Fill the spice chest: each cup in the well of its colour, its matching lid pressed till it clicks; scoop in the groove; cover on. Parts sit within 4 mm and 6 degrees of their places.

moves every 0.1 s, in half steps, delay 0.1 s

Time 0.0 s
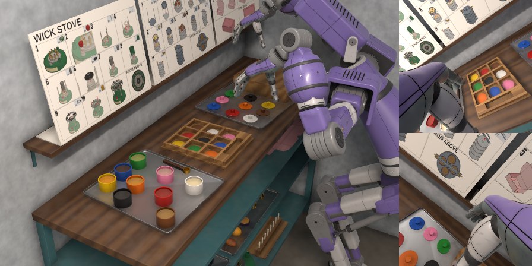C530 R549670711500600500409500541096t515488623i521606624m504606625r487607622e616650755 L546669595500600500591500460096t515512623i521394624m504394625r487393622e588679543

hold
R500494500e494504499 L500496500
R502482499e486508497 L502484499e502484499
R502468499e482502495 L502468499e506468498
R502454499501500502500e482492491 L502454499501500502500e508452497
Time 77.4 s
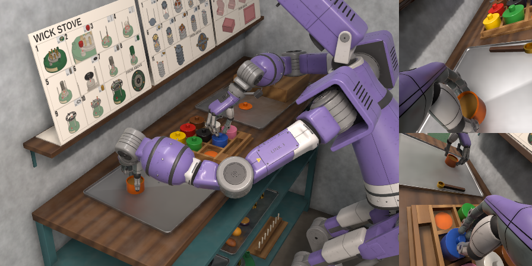C530 R520715620500600500404500471015t514532624i524562625m506561625r490543555e590680685 L453724557501600500526500403048t515485624i524422625m506421625r490460563e524687510

R527482576t501499500m500501500r500499505e559476544 L526460521r500500497
R534500593m500501500r500499505 L550460541r500499497
R538510598r500499506 L570472556
R539512599 L585484568500500500500m500508498r500499497e521512474
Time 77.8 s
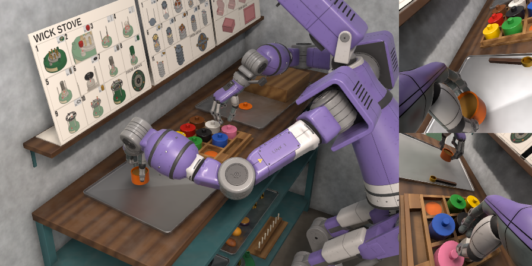C530 R525711634500600500404500471018t515530624i524564625m506563625r490542560e602675693 L458717562500600500526500403048t515485624i524422625m506421625r490460560e526686507

R538514602r500499504 L590490572
R538514602r500500502 L591490573
R538514602 L591490573r500499499
R538512598r500500501 L590490572
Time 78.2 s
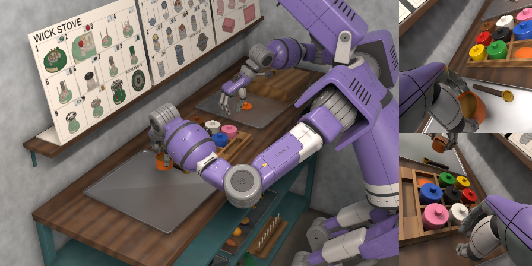C530 R533714656500600500404500471019t515530624i524564625m506564625r490540565e621673700 L477714577499600500526500404048t515485624i524422625m506421625r490459557e529689503

R538514602 L591490573
R538514602e562478506 L588490573
R536514596e553480503 L584490571
R534512588e542482501 L581492566
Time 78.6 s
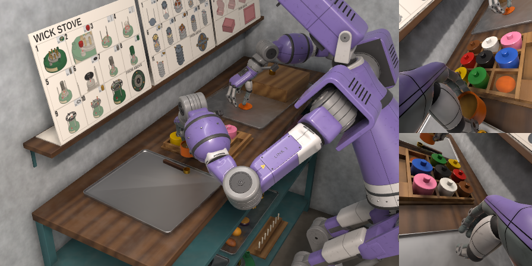C530 R541717677500600500404500471019t515530624i524564625m506564625r490540566e635669702 L495712592500600500526500404048t515485624i524422625m506421625r490458556e529693508

R527514571e530492499 L568502553
R521516556e521498498 L553516542
R512518535 L529522524
R506516520 L512522511
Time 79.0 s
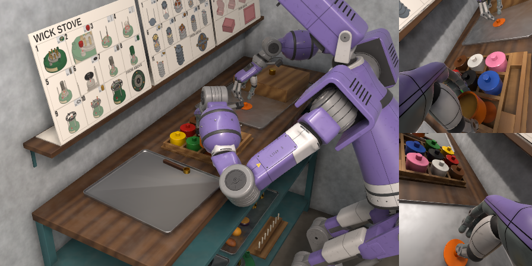C530 R547719692500600499404500471019t515530624i524564625m506564625r490540566e643667702 L510712604500600500526500404048t515485624i524422625m506421625r490458556e529697515

R502510506 L503514501
hold
L500500500
hold
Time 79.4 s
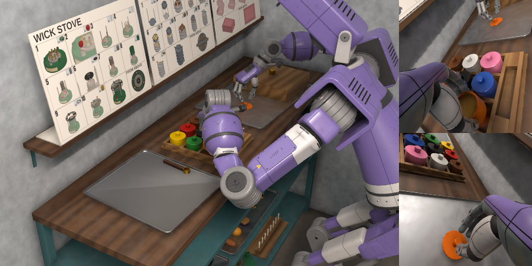C530 R547722695500600500404500471019t515530624i524564625m506564625r490540566e643668702 L512715605500600500526500403048t515485624i524422625m506421625r490458556e530699516

hold
Le487472485
Le475444471
Le472432466
Le475434474
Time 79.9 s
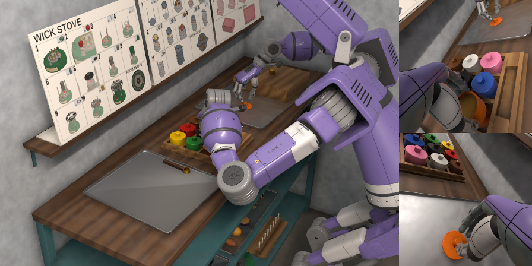C530 R547722695500600500404500471019t515530624i524564625m506564625r490540566e643668702 L512715605500600500526500403048t515485624i524422625m506421625r490458556e527693513

Le480436477
Le482434484
Le485440488
Le486442490
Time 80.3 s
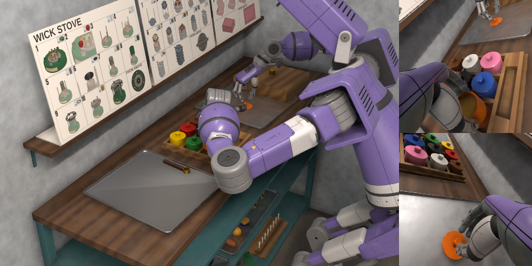C530 R547722695500600500404500471019t515530624i524564625m506564625r490540566e643668702 L512715605500600500526500403048t515485624i524422625m506421625r490458556e522680508

Le488444493
Le491446497
Le492444498
Le492446503
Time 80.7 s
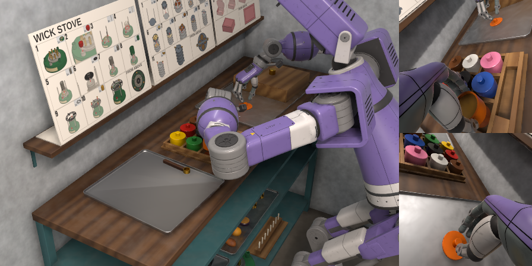C530 R547721695500600500404500471019t515530624i524564625m506564625r490540566e643668702 L512715605500600500526500403048t515485624i524422625m506421625r490458556e520668507

Le493446505
Le495444506
Le496446508
Le496444512
